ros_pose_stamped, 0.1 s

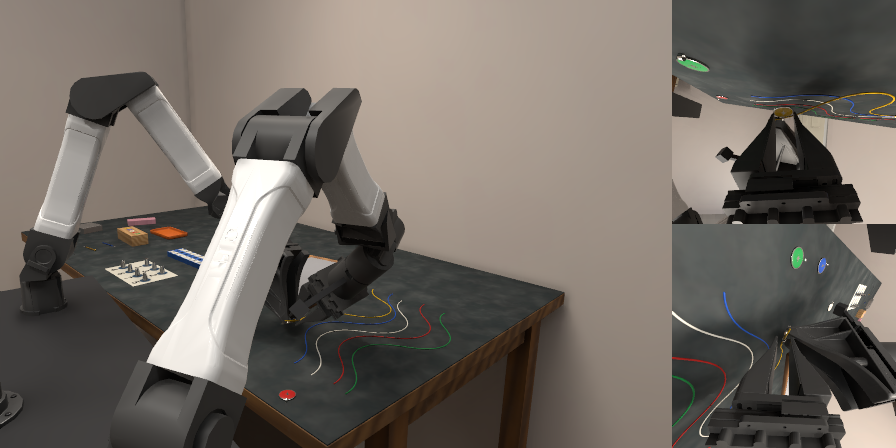R 398 27 52, -8 73 -68, -21 65 73, 16. L 397 60 43, 20 -78 -59, 91 38 -20, 24. Camera -28 -618 394, 60 77 -23, 79 -61 1
right_pose: {position: {x: 0.3976, y: 0.0268, z: 0.0516}, orientation: {x: -0.111, y: 0.909, z: 0.402, w: 0.006}}
right_gripper: {position: 0.0160}
left_pose: {position: {x: 0.3968, y: 0.0596, z: 0.0425}, orientation: {x: 0.458, y: 0.766, z: -0.319, w: 0.319}}
left_gripper: {position: 0.0238}

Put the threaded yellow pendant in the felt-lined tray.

right_pose: {position: {x: 0.3972, y: 0.0267, z: 0.0518}, orientation: {x: -0.111, y: 0.909, z: 0.402, w: 0.006}}
right_gripper: {position: 0.0157}
left_gripper: {position: 0.0219}
